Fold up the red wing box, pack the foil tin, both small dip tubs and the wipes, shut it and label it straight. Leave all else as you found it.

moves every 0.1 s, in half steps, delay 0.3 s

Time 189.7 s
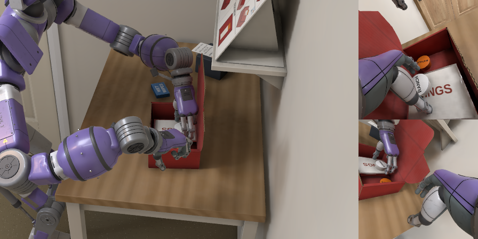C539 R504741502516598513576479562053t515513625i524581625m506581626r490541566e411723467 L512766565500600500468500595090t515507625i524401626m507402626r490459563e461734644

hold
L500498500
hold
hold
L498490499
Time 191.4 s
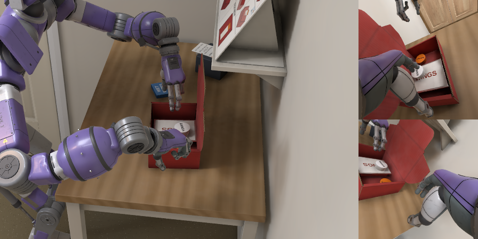C539 R504741502516598514576479562053t515513625i524581625m506581626r490541566e411723467 L500750587500600500468500595095t515509624i524399626m507399626r490460566e456731663

L486510589
L486514589501502503500
L486516589
L487518585e445468556
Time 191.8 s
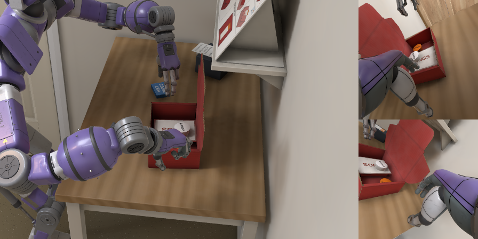C539 R504741502516598514576479562053t515513625i524581625m506581626r490541566e411723467 L497751608500600500468500595095t515509624i524399626m507399626r490460566e445729680

L487524579500500500500
L491532557
L496538526
L500532506
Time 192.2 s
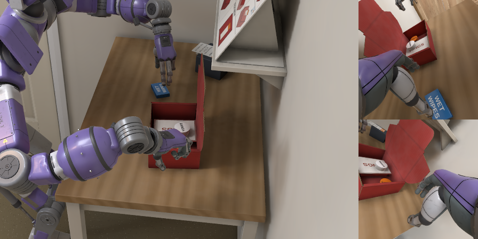C539 R504741502516598514576479562053t515513625i524581625m506581626r490541566e411723467 L493755627500600500469500595095t515509624i524399626m507399626r490460566e433724692

hold
hold
hold
hold
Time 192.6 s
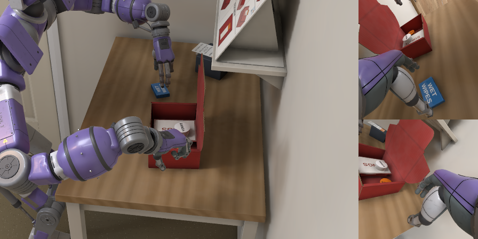C539 R504741502516598513576479562053t515513625i524581625m506581626r490541566e411723467 L492762632500600500469500595095t515509624i524399626m507399626r490460566e427722696

L500516500500498500500
L499530502500496500500
L499536502
L499532502500498500500
L500532500
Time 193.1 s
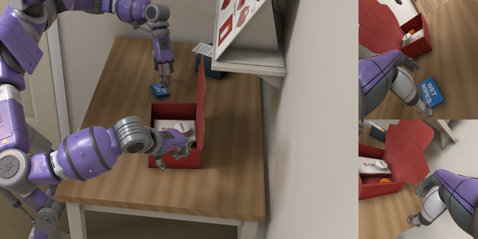C539 R504741502516598513576479562053t515513625i524581625m506581626r490541566e411723467 L492763632500600500469500595095t515509624i524399626m507399626r490460566e427723696

L498530499
L500528500
L500526500
L500516500
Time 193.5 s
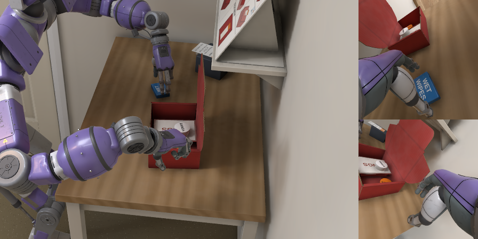C539 R504741502516598513576479562053t515513625i524581625m506581626r490541566e411723467 L492770633499600500467500594095t515509624i524399626m507399626r490460566e425725695

hold
hold
Lt500495501i500501500m500502500
Lt500489501i500506500m500508500
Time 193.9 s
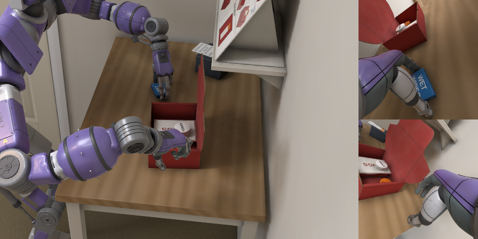C539 R504741502516598513576479562053t515513625i524581625m506581626r490541566e411723467 L492776633499600500467500594095t515509624i524399626m507399626r490460566e424727694

Lt500486501i500510500m500511500
Lt500489500i500510499m500512500
Lt500491500i500509500m500512500
Lt500500499i500498500m500501500
Lt500495500i499498500m500500499r500500499
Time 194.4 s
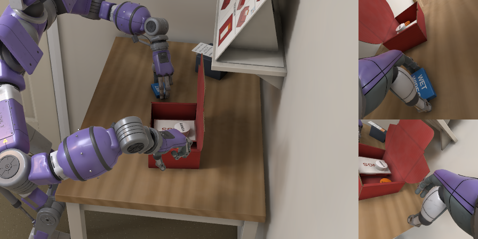C539 R504741502516598513576479562053t515513625i524581625m506581626r490541566e411723467 L492776633500600500467500594077t515498625i524406626m507406626r490460566e424727694

Lt500489500i499501500m500502499r500500497
Lt500488500i499504500m499505499
Lt500488500i500506500m499508500r500500497
Li500507500m500509500r500500497
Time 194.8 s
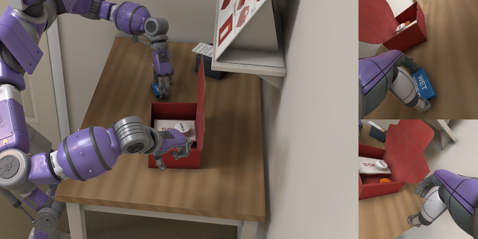C539 R504741502516598513576479562053t515513625i524581625m506581626r490541566e411723467 L492776633500600500467500594073t515497624i524408626m507409625r490460566e424727694

Lr500500497
Lt500488500i500505500r500500497
R499502502499498502500t500503500i500497500m500497500 L500496500
R497506518497486503500t500505500i500495500m500495500 L500478500r500499497
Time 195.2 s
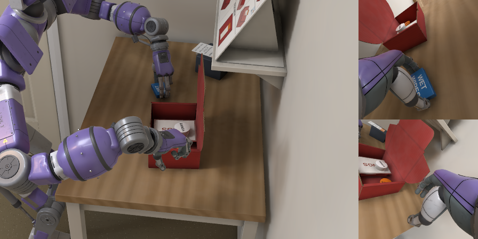C539 R504741502516598513576479562053t515513625i524581625m506581626r490541566e411723467 L492776633500600500467500594070t515495624i523410625m506410625r490459562e424727694

R495512535493474502500i500495500m500495500 L500458500
R495516541492470503500t500501500i500499500m500499500 L501440498
R495514543492468503500t500509499i500495500m500495499r500500499 L501428492500502500500r500499499
R494514545492468503500t500501500i500498500m500499500r500500501 L503432463500506500500
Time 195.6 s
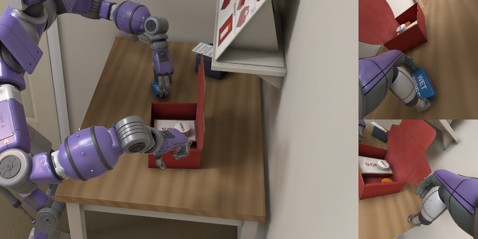C539 R503742504515598513573480566048t515515625i524578625m506578626r490541566e412723468 L492773633500600500467500594070t515495624i524410625m507410625r490459558e425726695

R495516543494468504500t500506499i500496499m500496499r500499500 L506446432500510500500
R495516543493468506500t500498500i500501500m500501500r500500501 L509460409500514500500
R495516543492468505500 L508472400500516500500
R494516545492468503500 L507478396500516500500
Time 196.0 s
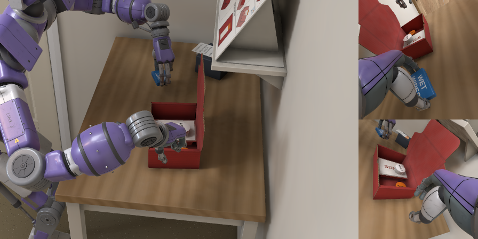C539 R502745513510599510555486582037t515521624i524573625m506573625r490541565e419725472 L493759629500600500469500595070t515495624i524410625m507410625r490458556e429723695

R494514545492468503500 L508482398500514500500
R494514545492468503500 L508486400498514499500
R495518543492468503500 L508492405498514499500
R495526537494472504500 L507496408500514500500
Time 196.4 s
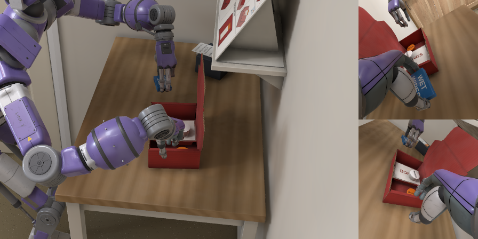C539 R500749522504600506534493594040t515520624i524574625m506574625r490540566e427726477 L495752608500600500480500598070t515495624i524410625m507410625r490458556e444728681

R496536528497478503500 L507498408500514500500
R498542516497488501500 L506500410498514499500
R500544506 L506504421498512499500
R499540502 L501520451
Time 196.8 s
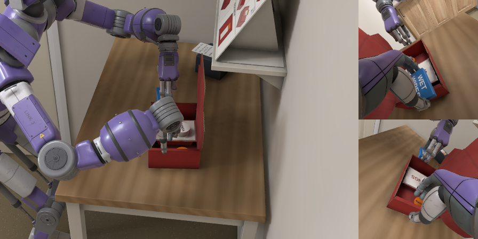C539 R499753531501600501511499599040t515519624i524574625m506574625r490540566e434727483 L496750587500600500490499600070t515495624i524410625m507410625r490458556e456730665

R500536500 L497530480500502500500
R500522500 L496524494
hold
hold
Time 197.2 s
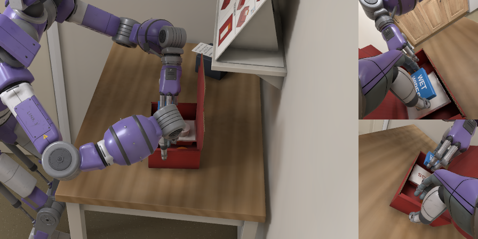C539 R499762533500600500506500600040t515519624i524574625m506574625r490540566e434730485 L498752571500600500499500600070t515495624i524410625m507410625r490458556e462730651

hold
Rt500502500i500497500m500498500 L500516500
Rt500505500i500495500m500495500 L502532501
Ri500495500 L502536501
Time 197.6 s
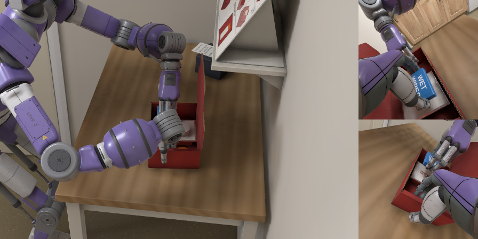C539 R499765533500600500506500600040t515519624i524574625m506574625r490540566e433731485 L497755570499600500499500600070t515495624i524410625m507410625r490458556e461732651

Rt500504500i500495500m500495500 L502532501
Rt500503500i500495500m500495500 L502526501
Rt500503500i500495500m500495500 L502522501
Rt500503500i500494500m500495500 L503518499
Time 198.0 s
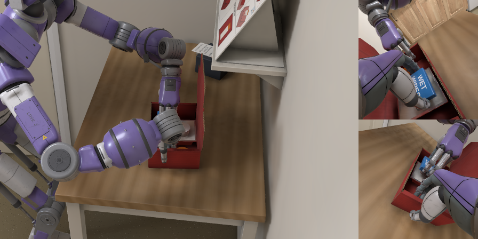C539 R499765533500600500506500600031t515524624i524569625m506570625r490540566e433731485 L497761570499600500499500600070t515495624i524410625m507410625r490458556e459734651

Rt500504500i500494500m500495500 L503516499
Rt500504500i500494500m500495500 L500510500
Rt500504500i500494500m500495500
Rt500504500i500494500m500495500
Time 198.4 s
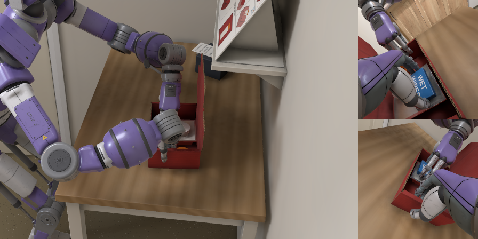C539 R499765533500600500506500600021t515527624i524562626m506563625r490540566e433731485 L498766570499600500499500600070t515495624i524410625m507410625r490458556e458736651

Rt500504500i500497500m500495500
Rt500504500i500500499m500501500
Rt499504500
Rt500508498i499493498m500494498r500500499 Lt500491500i500504500m500505499r500499499
